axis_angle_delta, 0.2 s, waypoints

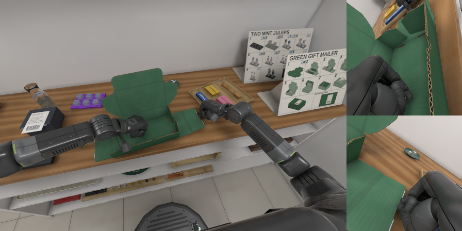R 516 -257 822, 20 24 -95, 94 21 26, 0, tips 21 44 80, 17 49 125, 6 44 74, -10 40 66, -22 39 60. L 471 42 813, 15 -8 -99, -51 85 -15, 0, tips 21 -44 80, 19 -37 119, 6 -44 75, -10 -40 66, -22 -39 60. Base. Head -12 48. Camera 84 -19 1385, 63 -14 -77, -21 -98 1

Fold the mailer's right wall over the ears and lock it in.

right position: -0.1 0.9 1.5; rotation: 0.94 0.18 0.29 6.9; thumb: 0.0 0.0 0.0; index: 0.0 -0.1 0.0; middle: 0.0 0.0 0.0; ring: 0.0 0.0 0.0; little: 0.0 0.0 0.0
left position: -0.1 0.2 -1.0; rotation: 0.84 0.46 -0.29 0.3; thumb: 0.0 0.1 0.1; index: -0.5 -1.2 0.5; middle: 0.0 0.0 0.0; ring: 0.0 0.0 0.0; little: 0.0 0.0 0.0
base: 0.0 0.0 0.0
